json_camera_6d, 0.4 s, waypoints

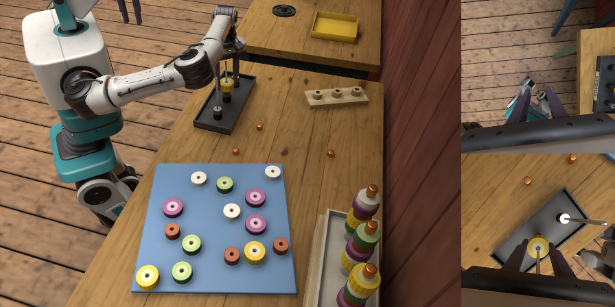R -15 -252 1301, 0 68 74, -93 27 -24, 54. L -362 -494 1321, 1 68 74, 97 16 -16, 40. Base. Camera 870, 0 -68 -73
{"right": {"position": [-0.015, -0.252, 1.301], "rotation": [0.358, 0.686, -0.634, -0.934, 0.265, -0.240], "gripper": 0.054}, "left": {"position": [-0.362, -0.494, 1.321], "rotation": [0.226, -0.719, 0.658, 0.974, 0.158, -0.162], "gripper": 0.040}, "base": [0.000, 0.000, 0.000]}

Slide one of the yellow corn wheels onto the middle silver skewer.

{"right": {"position": [-0.014, -0.234, 1.320], "rotation": [0.363, 0.681, -0.636, -0.932, 0.269, -0.244], "gripper": 0.049}, "left": {"position": [-0.362, -0.494, 1.322], "rotation": [0.227, -0.719, 0.658, 0.974, 0.160, -0.161], "gripper": 0.040}, "base": [0.000, 0.000, 0.000]}
